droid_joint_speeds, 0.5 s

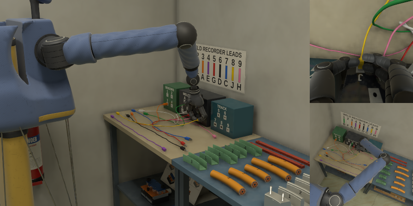R joints 101 34 -124 91 -53 -1 58, 892 -230 41, 22 6 -97, 2 100 6, 5, tips 0 -16 158, 15 11 159, -15 14 161. Torso joints 768. Base. Camera -502 -1916 739, 52 81 -26, 84 -55 -2

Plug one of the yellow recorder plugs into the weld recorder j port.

[-0.02, -0.03, 0.01, -0.08, 0.00, 0.04, -0.04, 1.00, 0.000, 0.000, 0.000, 0.000, 0.000, 0.000, 0.000, 0.000, 0.000, 0.000, 0.000, 0.000, 0.000]
